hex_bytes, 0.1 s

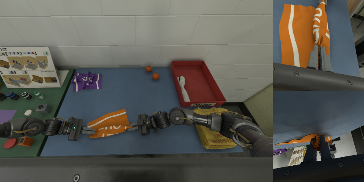R -38 685 214, -84 54 -4, 4 -1 -100, 10. L -259 684 191, 84 54 4, 5 -1 -100, 4. Base. Head 0 54. Camera 1510, 0 81 58, 100 0 0

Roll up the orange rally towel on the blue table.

79C7E07DB7D07AC80FF2884F8287BE82A8487B3F0E800800800800800
